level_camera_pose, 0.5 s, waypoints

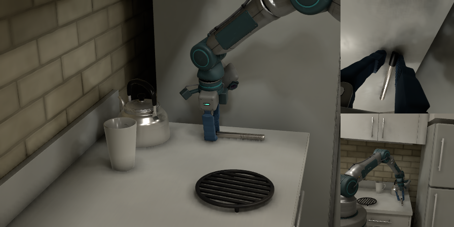R 103 611 1513, 6 98 20, 27 -20 94, 28. Camera 625, -1 34 94, 100 3 0
R526653628506598520527480594028

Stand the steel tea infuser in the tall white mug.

R526653628506598519527480594009
